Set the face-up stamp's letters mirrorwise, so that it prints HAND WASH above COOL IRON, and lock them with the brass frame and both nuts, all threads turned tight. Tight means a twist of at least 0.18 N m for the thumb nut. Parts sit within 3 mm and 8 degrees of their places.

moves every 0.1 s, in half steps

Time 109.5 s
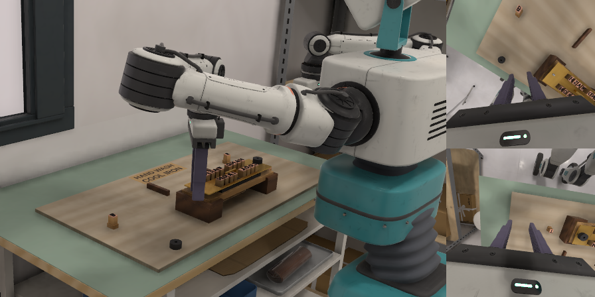C519 R566630658500600500440500420048e641563663 L492631544500600502478498598036e475553474

L448544399497410500500
L459562426497434500500
L475568456497462500500
L488558481497484500500
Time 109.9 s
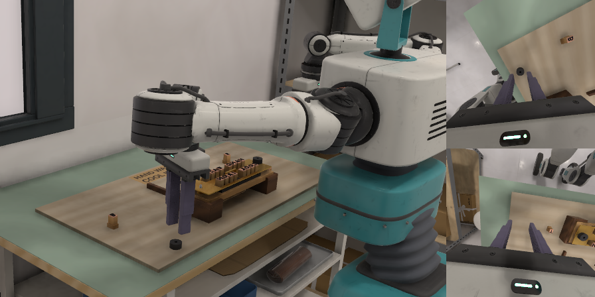C519 R566630658500600500440500420048e641563663 L485644530501600501440500580036e481563456

L495536493499494501500
L499516499
hold
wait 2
L499502501
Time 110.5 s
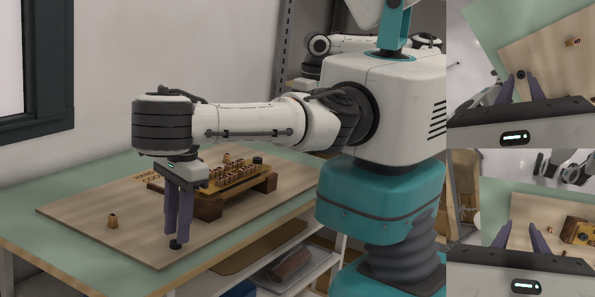C519 R566630658500600500440500420048e641563663 L485648530500600500439500579036e481565456

L500506503
L500508500
L500508500
L500508500
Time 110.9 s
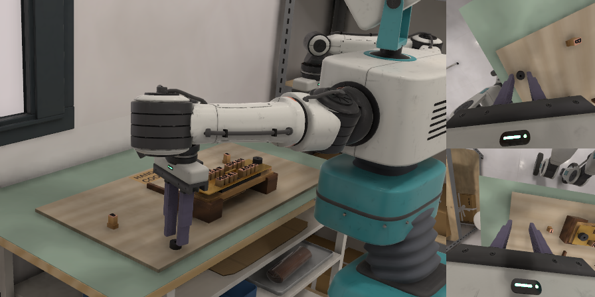C519 R566630658500600500440500420048e641563663 L485649530500600500439500579036e480565457

L500510500
L500512500
L500512500e497492506
L500510500e497492506
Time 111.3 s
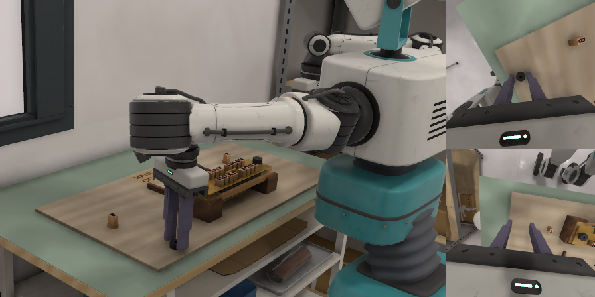C519 R566630658500600500440500420048e641563663 L485652530500600500439500579036e480565457

L500506500e500502500
hold
hold
hold
